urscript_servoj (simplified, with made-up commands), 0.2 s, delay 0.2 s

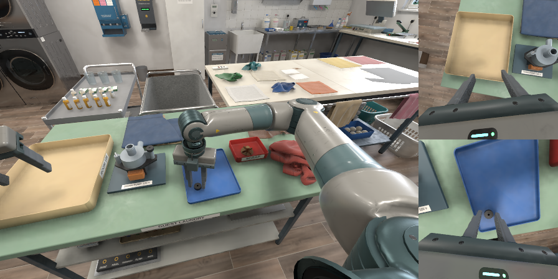R joints 79 40 -84 123 -98 94 116, 494 -158 34, 0 0 -100, -55 -83 0, 38. L joints 87 52 -67 124 -104 101 70, 592 271 210, 40 3 -91, 6 -100 0, 77. Torso joints 686. Base. Head -25 40. Camera 133 -36 561, 69 -33 -64, -43 -90 0
right: servoj([1.3774, 0.6915, -1.4665, 2.1441, -1.7079, 1.6358, 2.0262])
right: rq_move(179)
left: servoj([1.5123, 0.9064, -1.1645, 2.1580, -1.8141, 1.7686, 1.2275])
left: rq_move(102)
set_torso([0.686])
set_base([0.000, 0.000, 0.0000])
set_head([-0.4410, 0.6923])

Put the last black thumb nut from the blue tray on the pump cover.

right: servoj([1.3562, 0.6920, -1.4778, 2.1409, -1.7360, 1.6225, 2.0100])
set_base([0.000, 0.000, -0.0004])
